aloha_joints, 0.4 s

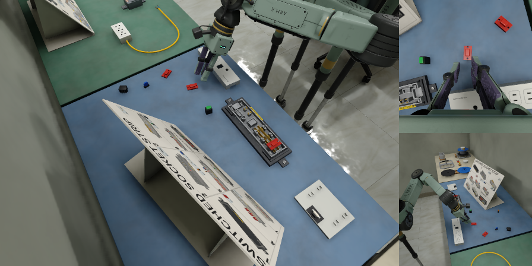R joints -73 104 75 142 95 79 -55, 624 -1 54, 44 0 -90, -27 -95 -14, 24. Torso joints 583. Base. Camera 936 479 632, -26 -44 -86, -84 54 -2
[-1.283, 1.809, 1.317, 2.470, 1.663, 1.387, -0.955, 0.20, 0.583, 0.000, 0.000, 0.000]

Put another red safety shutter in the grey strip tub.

[-1.273, 1.804, 1.324, 2.472, 1.683, 1.375, -0.966, 0.20, 0.583, 0.000, 0.000, 0.000]
